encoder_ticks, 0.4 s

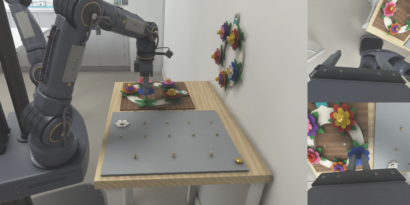R joints -32 26 -3 94 -17 70 55, 423 -53 75, 0 0 -100, -31 -95 0, 17. L joints -17 -11 -2 91 -20 104 10, 299 278 251, 0 0 -100, 0 -100 0, 110. Torso joints 401. Base. Camera 127 -875 473, 33 82 -47, 93 -37 1
1681,2347,2015,3123,1854,2847,2675,17,1858,1928,2025,3078,1816,3236,2166,110,401,0,0,2048

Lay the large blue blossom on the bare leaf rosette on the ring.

1687,2361,2011,3148,1849,2807,2680,16,1858,1928,2025,3078,1816,3236,2166,110,401,0,0,2048
